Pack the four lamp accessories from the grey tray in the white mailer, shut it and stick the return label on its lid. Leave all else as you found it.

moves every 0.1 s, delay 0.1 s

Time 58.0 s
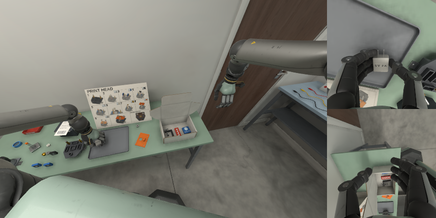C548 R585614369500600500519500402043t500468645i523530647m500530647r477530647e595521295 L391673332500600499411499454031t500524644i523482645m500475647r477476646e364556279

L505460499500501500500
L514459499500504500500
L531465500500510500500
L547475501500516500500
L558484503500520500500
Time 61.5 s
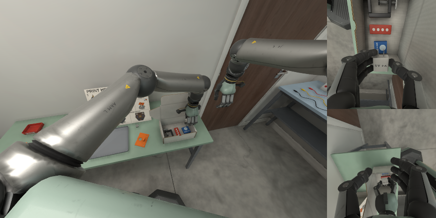C548 R584614368500600500519500402043t500468645i523530647m500530647r477530647e594521295 L541647359500600500480500598031t500524644i523482645m500475647r477476647e482548323

L494516497
L494524498
L496529498
L498529498
L498528499
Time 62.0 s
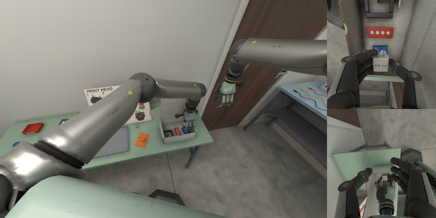C548 R584614368500600500519500402043t500468645i523530647m500530647r477530647e594521295 L540659359500600499480501598031t500524644i523482645m500475647r477476647e482554323

L499522499
L498516498
L498512498
L498510499
L497506499
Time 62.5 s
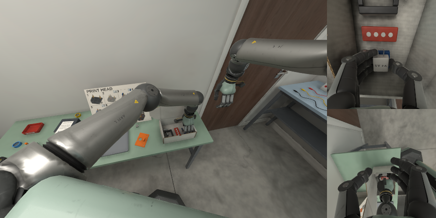C548 R584614368500600500519500402043t500468645i523530647m500530647r477530647e594521295 L540670359500600500480500598031t500524644i523482645m500475647r477476647e485563321

L496501498
L495500498
L493500498
L493500498
L494500497
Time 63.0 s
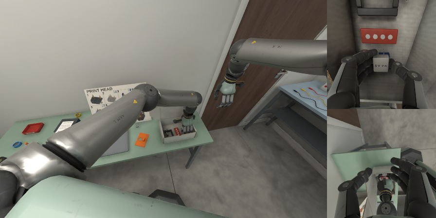C548 R584614368500600500519500402043t500468645i523530647m500530647r477530647e594521295 L539670359500600500480500598031t500524644i523482645m500475646r477476646e483563321

L495500497
L496500498
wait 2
L498502498
hold
L497502498
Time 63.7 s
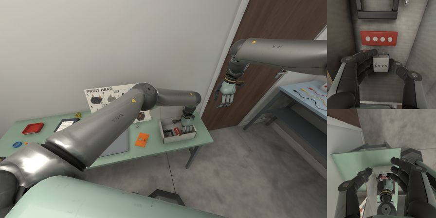C548 R584614368500600500519500402043t500468645i523530647m500530647r477530647e594521295 L538671359500600500480500598031t500524644i523482645m500475646r477477646e482563322

hold
L495502498
L493502498
L492502497
L493502497
hold
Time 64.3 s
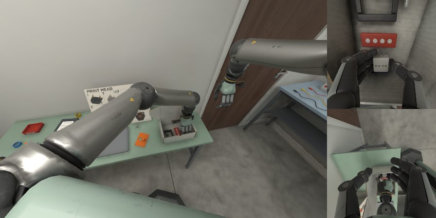C548 R584614369500600500519500402043t500468645i523530647m500530647r477530647e594521295 L536671359500600500480500598031t500524644i523482645m500475646r477477646e480563323

L496502498
hold
hold
hold
hold
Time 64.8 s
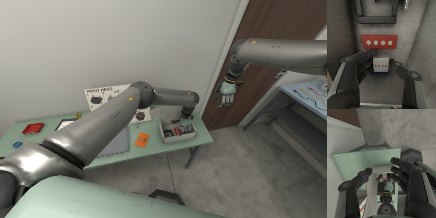C548 R584614368500600500519500402043t500468645i523530647m500530647r477530647e594521295 L536671358500600500480501598031t500524644i523482645m500475646r477477646e479562324

hold
hold
hold
hold
hold
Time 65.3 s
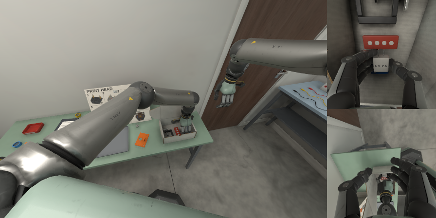C548 R584614369500600500519500402043t500468645i523530647m500530647r477530647e594521295 L536671358500600499480501598031t500524644i523482645m500475646r477477646e479562324

hold
hold
hold
hold
hold
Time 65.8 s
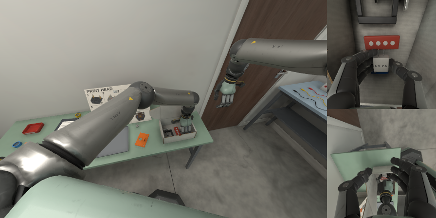C548 R584614369500600500519500402043t500468645i523530647m500530647r477530647e594521295 L536671358500600499480501598031t500524644i523482645m500475646r477477646e479562324

hold
L497499499
L498497499
L502497501
L507497502
L509498502
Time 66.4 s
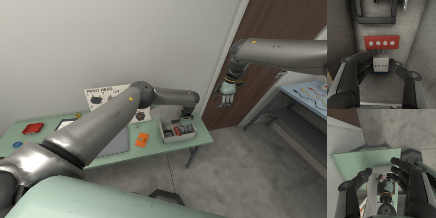C548 R584614368500600500519500402043t500468645i523530647m500530647r477530647e594521295 L536670358500600499480501598031t500524644i523482645m500475646r477476646e480562323

L509500502
L505501501
L500501500
L498500499
hold
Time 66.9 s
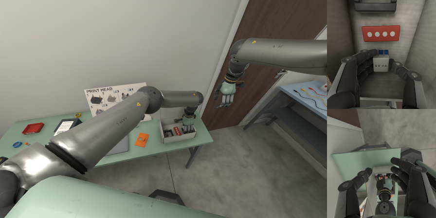C548 R584614368500600500519500402043t500468645i523530647m500530647r477530647e594521295 L540670360500600500480500598031t500524644i523482645m500475646r477477646e486564319

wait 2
Lt500495499m500505499r500504499
Lt500499500m500501500r500500501
Lt500501500i500499500m500499500r500499500
Lr500499500
Lt500501500i500498500m500499500r500499500
Li500498500m500499500r500498500
Lt500505500i500494500m500495500r500494500
Lt500506500i500491501m500494500r500493500
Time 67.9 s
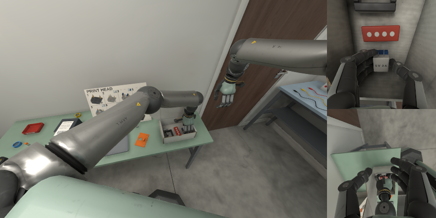C548 R584614368500600500519500402043t500468645i523530647m500530647r477530647e594521295 L540670360500600500480500598035t500526645i523480645m500473646r477475646e486564319

Li500492501m500493500r500493500
Li500494501m500494500
Lt500501500r500496500
Li500498501
L498501498m500498501r500498501
L498502498m500499501r500499501
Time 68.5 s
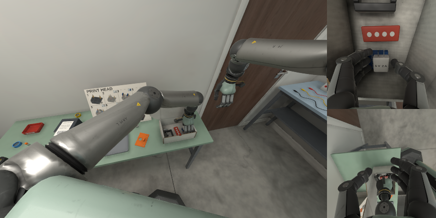C548 R584614368500600500519500402043t500468645i523530647m500530647r477530647e594521295 L540670360500600500480500598048t500532645i523470646m500466646r477468646e486564319

L498503498r500500501
L497503498m500500501
L495503498r500500501
L493503498m500500501r500500501
L492503498r500500501
